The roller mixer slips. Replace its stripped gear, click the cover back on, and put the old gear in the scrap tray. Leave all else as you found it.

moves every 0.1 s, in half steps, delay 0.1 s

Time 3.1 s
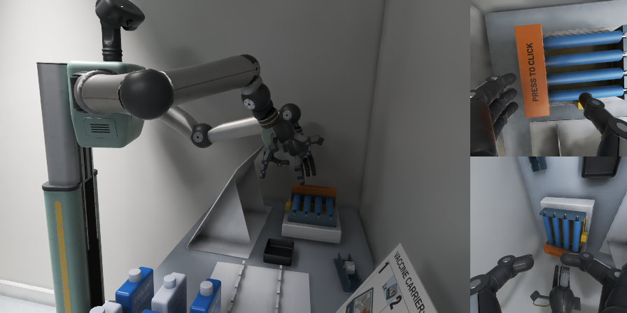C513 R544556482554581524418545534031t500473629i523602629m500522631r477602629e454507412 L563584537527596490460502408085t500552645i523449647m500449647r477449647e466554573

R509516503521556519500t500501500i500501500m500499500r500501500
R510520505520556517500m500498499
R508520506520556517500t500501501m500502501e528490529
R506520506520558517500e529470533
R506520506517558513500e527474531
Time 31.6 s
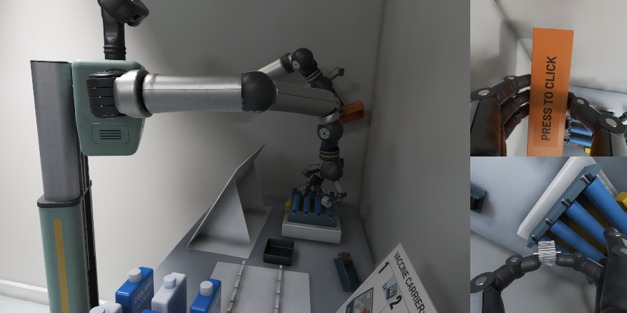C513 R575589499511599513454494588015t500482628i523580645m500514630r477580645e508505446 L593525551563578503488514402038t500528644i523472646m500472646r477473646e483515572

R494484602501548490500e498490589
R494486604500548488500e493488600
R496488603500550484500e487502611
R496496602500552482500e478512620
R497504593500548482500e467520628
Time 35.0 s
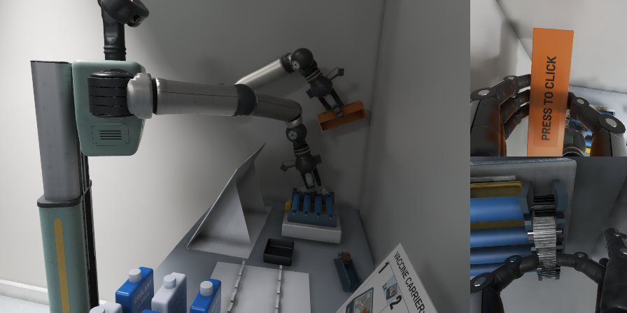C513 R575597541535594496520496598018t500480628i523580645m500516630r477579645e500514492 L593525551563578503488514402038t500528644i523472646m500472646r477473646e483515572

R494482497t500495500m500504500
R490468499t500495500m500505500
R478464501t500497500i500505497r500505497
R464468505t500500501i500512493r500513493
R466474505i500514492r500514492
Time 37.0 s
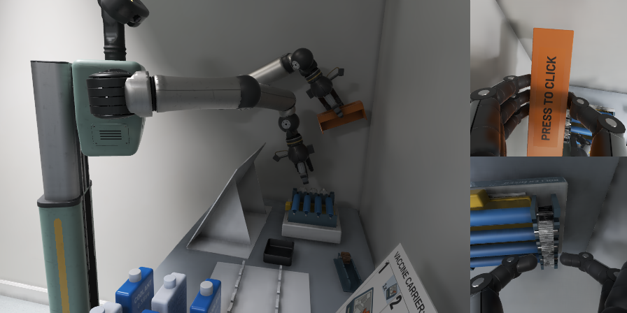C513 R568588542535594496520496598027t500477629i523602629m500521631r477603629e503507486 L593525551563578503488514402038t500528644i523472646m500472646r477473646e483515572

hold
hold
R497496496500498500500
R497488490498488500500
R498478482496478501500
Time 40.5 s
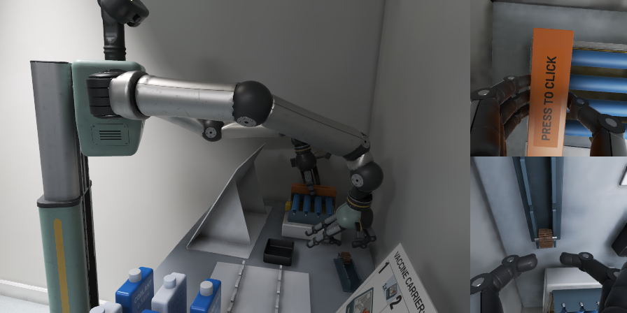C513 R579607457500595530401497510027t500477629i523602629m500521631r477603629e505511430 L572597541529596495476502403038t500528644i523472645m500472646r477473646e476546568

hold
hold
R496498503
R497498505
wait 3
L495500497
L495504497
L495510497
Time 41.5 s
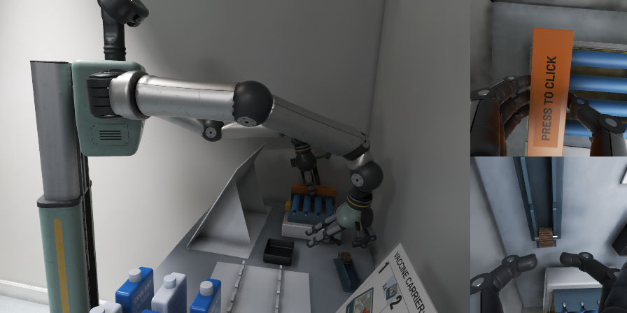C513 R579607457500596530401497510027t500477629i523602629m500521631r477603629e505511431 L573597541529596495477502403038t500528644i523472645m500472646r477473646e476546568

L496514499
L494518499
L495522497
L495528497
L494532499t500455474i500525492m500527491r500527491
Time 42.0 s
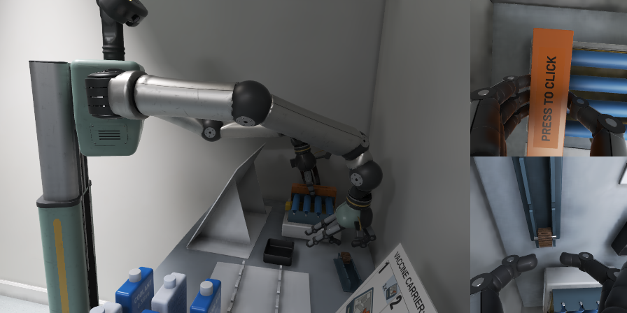C513 R579607457500596530401497510027t500477629i523602629m500521631r477603629e505511431 L573598541530595495477503403038t500528644i523472645m500473646r477473646e476546568

L494536499
L494540499
L494544501
L492548503e499504504
L501502504500500500500e502498500
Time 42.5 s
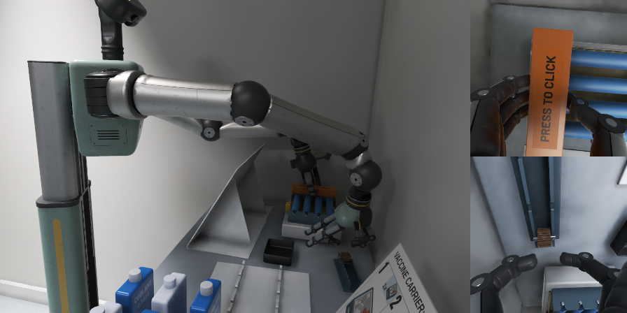C513 R578607457500595530401497510027t500477629i523602629m500521631r477603629e505512431 L573598540531595495476503403038t500527643i523472646m500472646r477472646e476546568

hold
hold
hold
hold
hold
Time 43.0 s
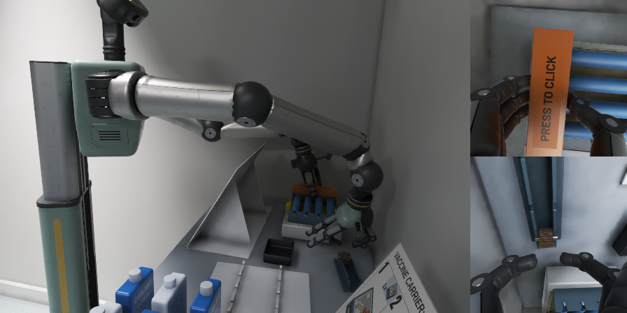C513 R579607457500596530401497510027t500477629i523602629m500521631r477603629e505511431 L573598540530595495475503403038t500528643i523472646m500472646r477472646e476547568

L497498506
L497492506
hold
L497492505
hold
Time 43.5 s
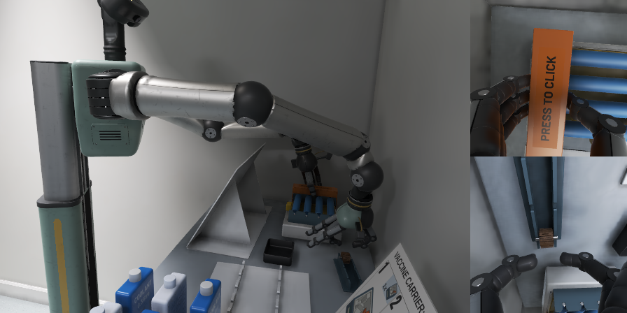C513 R579608457500595530401497510027t500477629i523602629m500521631r477603629e505511431 L573598540530595495475503403038t500528643i523472646m500472646r477472646e476547568

hold
hold
R494514503 Lt500465484i500520495m500521494r500521494
R495530505 L496494503t500487497i500507499m500507499r500507499
R495532507 Lt500501500i500500499m500500501r500500501
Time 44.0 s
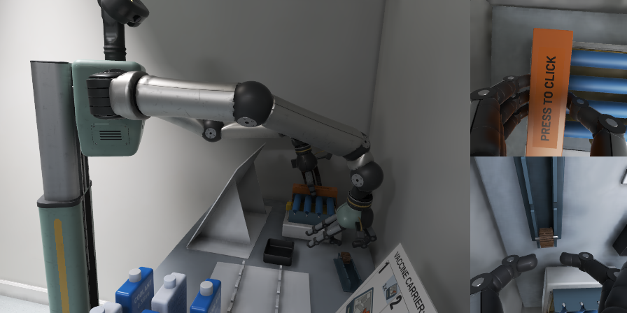C513 R579609457500595530401497510027t500477629i523602629m500521631r477603629e505512431 L573598540530595496476503403038t500528644i523472646m500472646r477472646e476547568

R497526505 Li500499500m500499500r500499500
R496520503 L496496503t500500499
R494516501 Lt500499499i500499500m500499499r500499499
R496508501 Lt500501500i500497500m500497500r500497500
Rt500499501 Lt500506500i500494500m500493500r500493500
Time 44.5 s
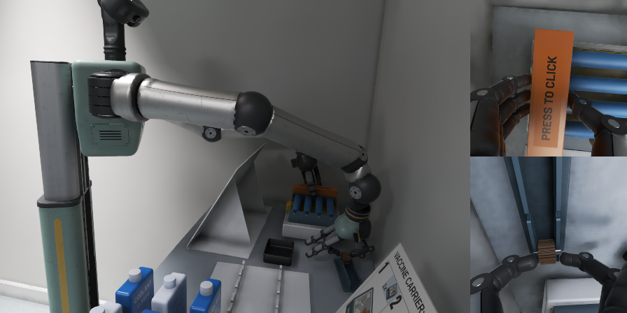C513 R579616458500595530401497510026t500478628i523602629m500521631r477603629e506517434 L574597541531595495476503403044t500531644i523470646m500470647r477470646e476547568

R494504503500498500500 Lt500512500i500490500m500491500r500490500
Rt500498502 Lt500513501i500488500m500489500r500489500
R494502501 Lt500513501i500488500m500488500r500488500
Lt500510501i500491500m500490500r500491500
Rt500497503m500499500 Lm500494500
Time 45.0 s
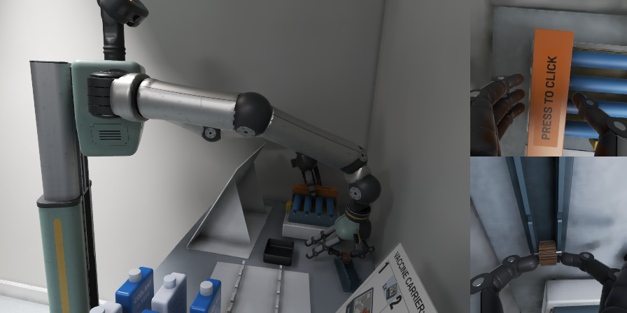C513 R580616457500595530400498509026t500478627i523602629m500522631r477603629e506517434 L573597541531595495476503403068t500544645i523457646m500458647r477458647e476547568

L496498503
hold
Rt500497503
hold
Rt500496504
hold
Rt500501502
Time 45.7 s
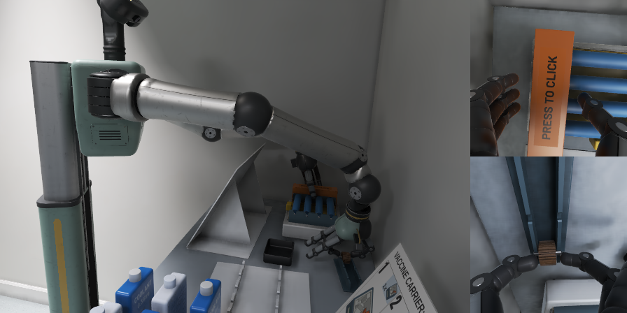C513 R579616457500595530400498509026t500478628i523602629m500522631r477603629e506517434 L573597541531595495476503403080t500550645i523452646m500452647r477452646e476547568

R494500503t500503501
R494498503t500503501
Rt500503500
Rt500503500
hold
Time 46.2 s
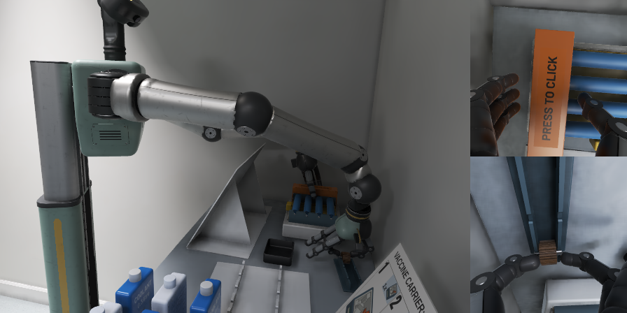C513 R580616457500595530400497509024t500481629i523602629m500522631r477603629e506517434 L574597541530595495476503403080t500550645i523452646m500452647r477452646e476547568

Rt500498500m500497499
R494498501t500500499i500497503m500493497r500498502
Ri500494505m500494497r500496503
Ri500497502m500499500r500498501
Rt500500501i500502498m500504502r500502498
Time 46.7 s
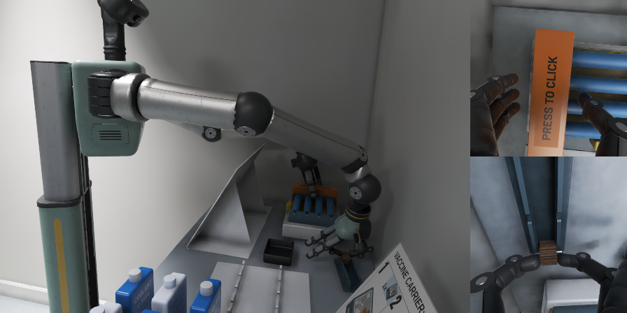C513 R579616457500595530400497509019t500481628i523600631m500517629r477601631e506517434 L574597541531595495476503403080t500550645i523452646m500452647r477452646e476547568

Rt500499501m500505502
Rm500505501
Rt500498500r500500501
Rm500501500r500500501
Rr500500501
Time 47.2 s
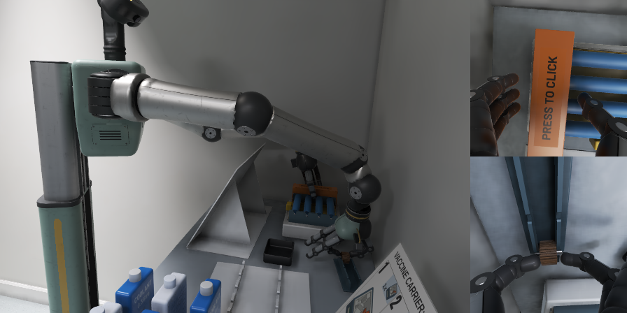C513 R579616457500595530400497509024t500481628i523602630m500523631r477603629e506517434 L574597541531595495476503403080t500550645i523452646m500452647r477452646e476547568

hold
R494496501500500502500
R494496501501500504500
R494496503501500504500t500498501m500499500
Rt500497501r500501499
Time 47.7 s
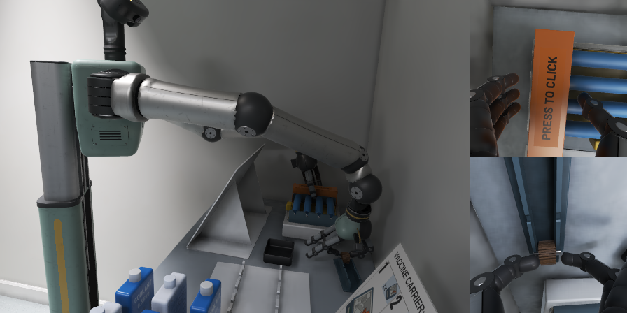C513 R579616457498595530401495509026t500480628i523602630m500523631r477602630e506517435 L574597541531595495476503403080t500550645i523452646m500452647r477452646e476547568

hold
hold
Rt500503501m500496500
R496498501t500505500m500495500
Rm500495500
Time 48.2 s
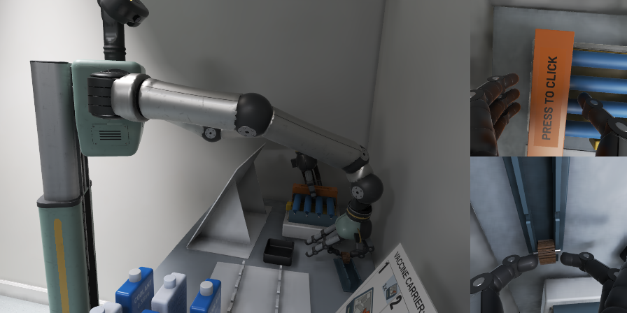C513 R579615458498595530401494509026t500478629i523602630m500521631r477601630e506518436 L574597541531595495476503403080t500550645i523452646m500452647r477452646e476547568

Rm500495500
Rt500502500m500495500
Rt500499499m500497498r500501499
Rt500501498i500497503m500494496r500499501
Rt500504497i500494505m500491494r500495504
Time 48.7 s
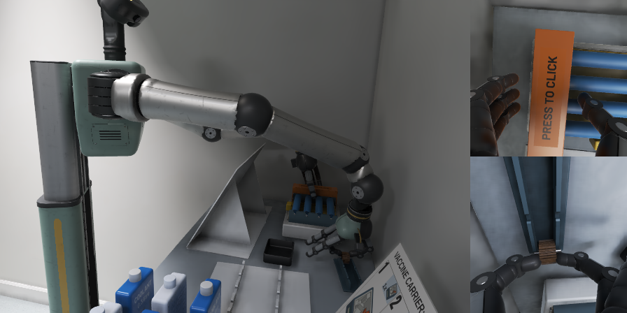C513 R579615457497595530401494509017t500481629i523602630m500516631r477601631e506518436 L574597541531595495476503403080t500550645i523452646m500452647r477452646e476547568

Rr500493506
Rt500506498i500494505m500491497r500493505
Ri500494505m500492497r500494505
Ri500493505r500493504
Rt500506497m500491496r500493504
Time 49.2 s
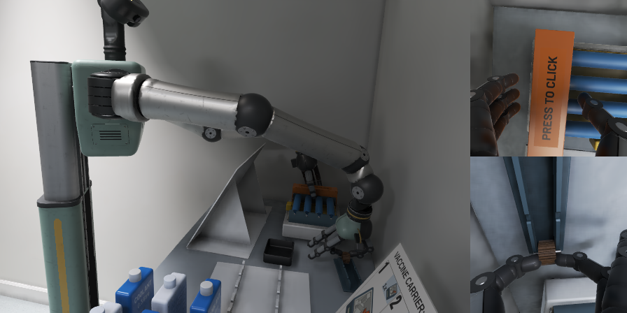C513 R579615458497595530401494509015t500482628i523593637m500515630r477592638e506518436 L574597541531595495476503403080t500550645i523452646m500452647r477452646e476547568

Rr500494504
Ri500496502r500493504
R494486501i500495503 L496486503t500503500i500497500m500497500r500497500
R494468501498498500500i500495503r500498501 L496466503t500506500i500494500m500494500r500493500
R484452502496494499500i500495502r500498501 L494446503t500509500i500491500m500491500r500490500
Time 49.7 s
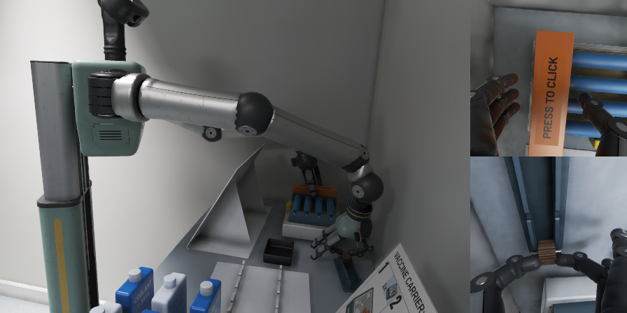C513 R579614457497595530401494509015t500482628i523586642m500515630r477582644e506517436 L574595541531595495476503403083t500551645i523451646m500451647r477451647e476546568

R464442505494488497500 L490434503498500498500t500511500i500489500m500489500r500489500
R442444504490482499500e490452453 L487428506497500496500t500512500i500489500m500489500r500489500
R418452507487478508500i500496502 L485422508499500494500t500513500i500489500m500489500r500489500
R406464509486476516500 L485422508499500492500t500513500i500489500m500489500r500489500
R402476509487476520500 L485424510499500492500t500511500i500490500m500490500r500490500e500496470
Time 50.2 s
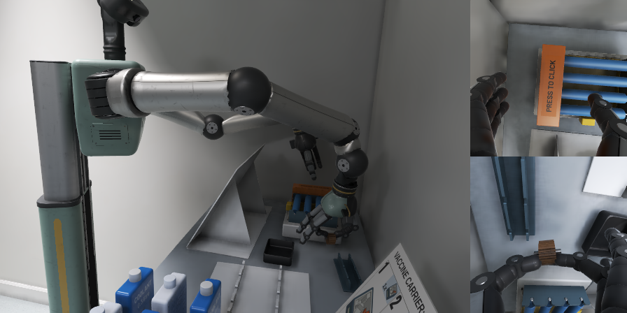C513 R565601458491597521400492495015t500482628i523580644m500515630r477581644e503504425 L572577542534594494476503403116t500567646i523434647m500434647r477434647e477544565

R402486509489478524500 L487434512499500494500t500507499e498498468
R402494509490478528500 L489450508m500498500r500498500e501490480
R406506509491478525500 L491466505500500498500e505486493
R415520510491478523500
R430532508493484519500
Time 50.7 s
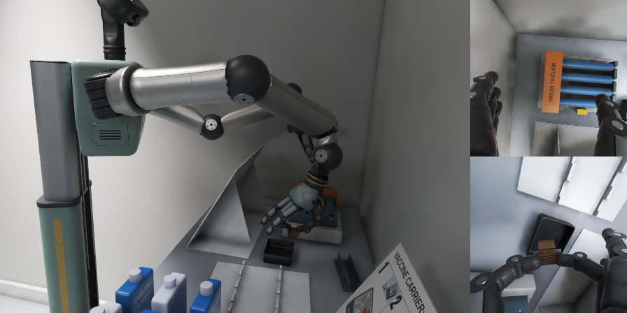C513 R539600460468594507408470476015t500482628i523578645m500515630r477581644e502498424 L570564544538592493476502403126t500575645i523426647m500426647r477426647e476543557

R458536506497492510500
R482528502
R492512501
R496500501500500500500
hold
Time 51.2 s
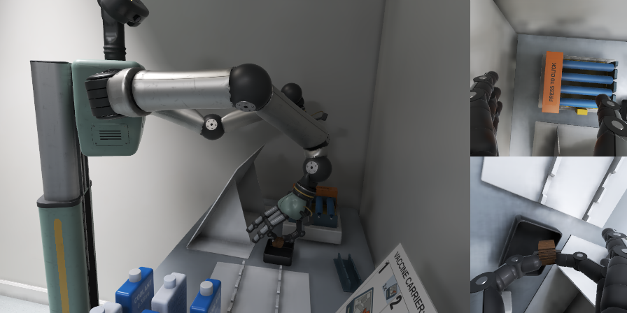C513 R532607461461592503411464471015t500482628i523578645m500515630r477581644e503502426 L570564544538592493476503403126t500576645i523426647m500426647r477426647e476543557

hold
hold
hold
R500498502
hold
hold
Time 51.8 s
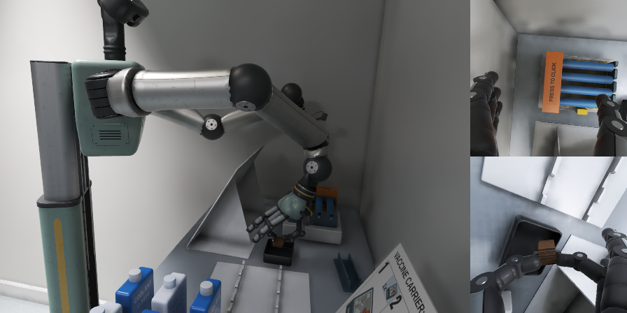C513 R532607461461592503412463471015t500482628i523578645m500515630r477581644e503502427 L570564544538592493476503403126t500576645i523426647m500426647r477426647e476543557

hold
R500510516500498500500
R502524530
R502532532500498500500
R501530522500498498500
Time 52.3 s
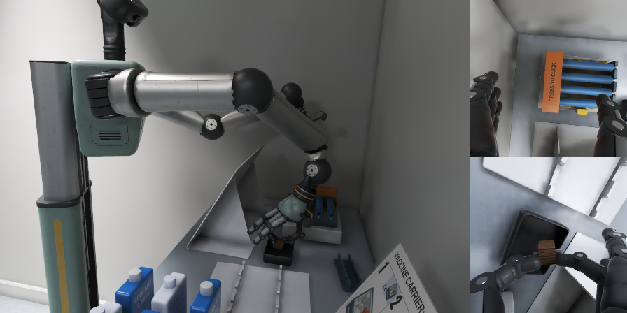C513 R533611465461592503412463470015t500482628i523578645m500515630r477581644e505504430 L570564544538592493476503403126t500576645i523426647m500426647r477426647e476543557

R497528510 L496496501
R496524503
R496514501500500500500
hold
hold
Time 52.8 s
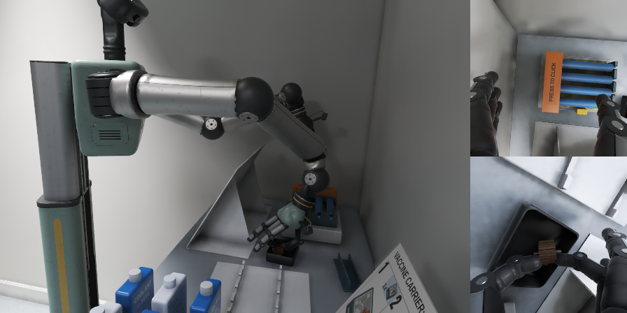C513 R533617467461592502412464469015t500483628i523578645m500515630r477581644e506509434 L570564544538592493476503403126t500576645i523426647m500426647r477426647e476542557

Rt500504498m500493497r500499500
R498498500t500501499m500497499
Rt500499500m500500501r500501500
Rm500501500r500501500
Rt500499500
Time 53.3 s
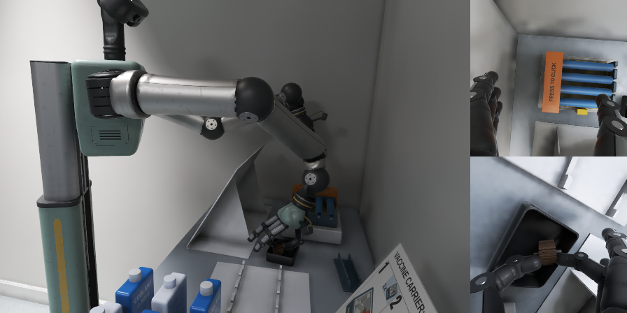C513 R533617467461592502412464469017t500482628i523578645m500516631r477581644e506509434 L570564544538592493476503403126t500576645i523426647m500426647r477426647e476542557

R498494500t500498500m500500499
R496472501t500496500m500502499
R496446501t500492501i500508496m500507500r500507496
R492426501508508499500t500489501i500514492m500511500r500512493
R488412500516518498500t500488501i500514492m500512500r500512492
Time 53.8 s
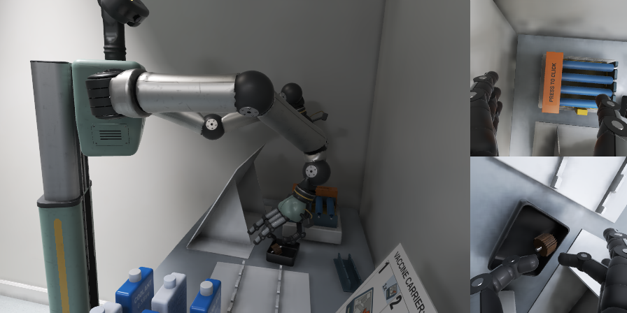C513 R533609467461592503412464470027t500477628i523582644m500521630r477584643e505506432 L570564544538592493476503403126t500576645i523426647m500426647r477426647e476542557

R483406496520524501500t500488505i500513491m500511504r500510493
R481408497523526503500t500488509i500512492m500511508r500508494
R484424498521524505500t500488513i500509493m500511512r500509493
R486446500517520508500t500488512i500506495m500511512e477492463
R488482502512514511500t500489508m500510508e489500481
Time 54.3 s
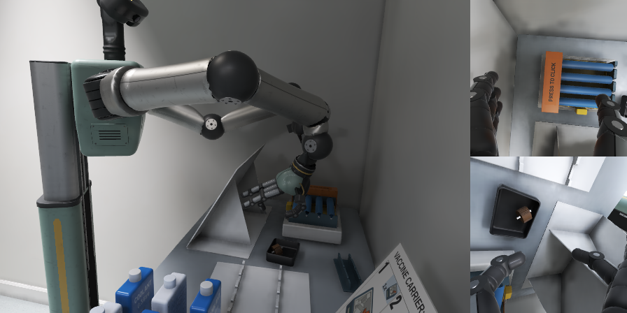C513 R529587466464589529407467483064t500459639i523600631m500540641r477600632e495498410 L570564544538592493476503403126t500576645i523426647m500426647r477426647e476542557

R492506499509510509500t500494504r500502498
R496510499505506505500
R498502500
Rr500502498
hold
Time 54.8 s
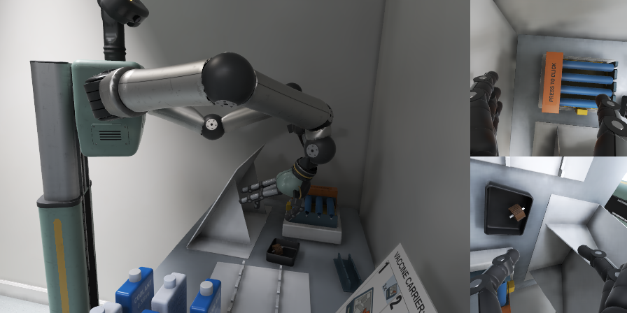C513 R528587466461585536408463488081t500450645i523602629m500548647r477601631e493499407 L570564544538592493476503403126t500576645i523426647m500426647r477426647e476542557

hold
hold
R496500503
hold
hold
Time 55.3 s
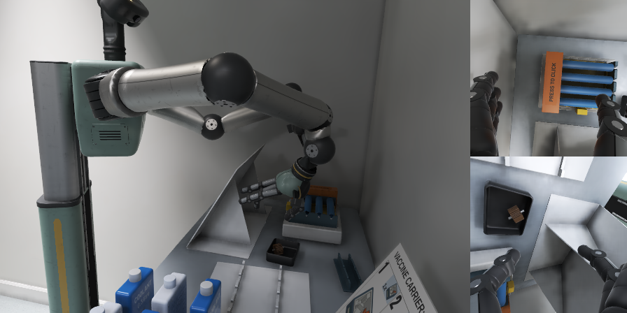C513 R528587466461585536408463487080t500451645i523602629m500548647r477601631e493499407 L570564544538592493476503403126t500576645i523426647m500426647r477426647e476543557

hold
hold
hold
hold
hold
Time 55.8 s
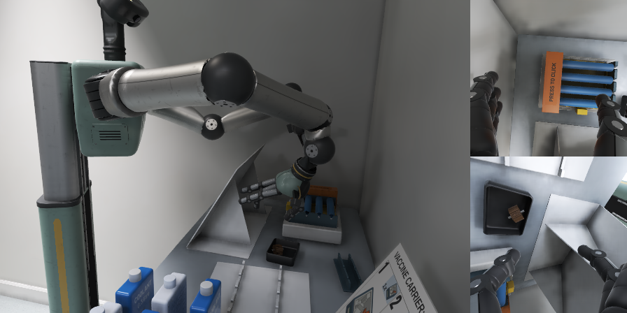C513 R528587466461585536408463487080t500451645i523602629m500548647r477601631e493499407 L570564544538592493476503403126t500576645i523426647m500426647r477426647e476543557

hold
hold
hold
hold
hold
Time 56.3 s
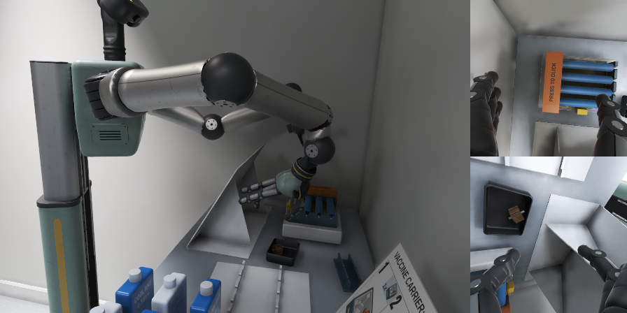C513 R528587466461585536408463487080t500451645i523602629m500548647r477601631e493499407 L570564544538592493476503403126t500576645i523426647m500426647r477426647e476543557

hold
hold
hold
hold
hold
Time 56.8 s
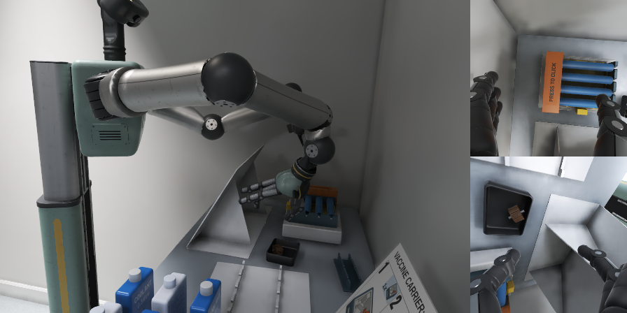C513 R528587466461585536408463487080t500451645i523602629m500548647r477601631e493499407 L570564544538592493476503403126t500576645i523426647m500426647r477426647e476543557

hold
hold
hold
hold
hold
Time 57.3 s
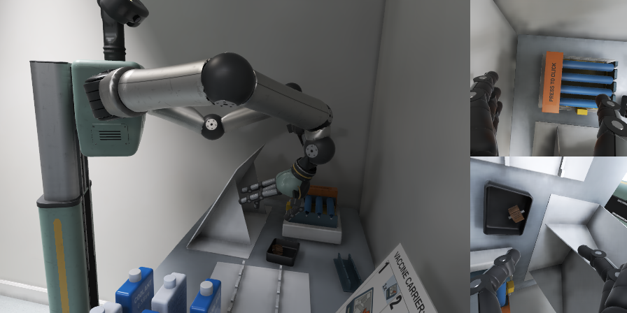C513 R528587466461585536408463487080t500451645i523602629m500548647r477601631e493499407 L570564544538592493476503403126t500576645i523426647m500426647r477426647e476543557

hold
hold
hold
hold
hold
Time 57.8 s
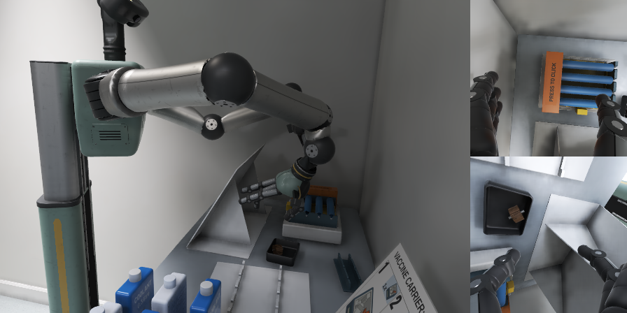C513 R528587466461585536408463487080t500451645i523602629m500548647r477601631e493499407 L570564544538592493476503403126t500576645i523426647m500426647r477426647e476543557

hold
hold
hold
hold
hold
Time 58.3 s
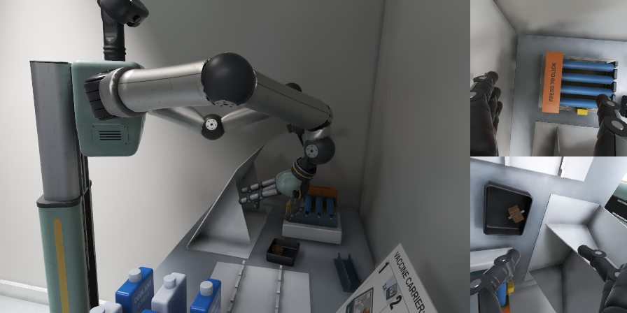C513 R528587466461585536408463487080t500451645i523602629m500548647r477601631e493499407 L570564544538592493476503403126t500576645i523426647m500426647r477426647e476543557

done
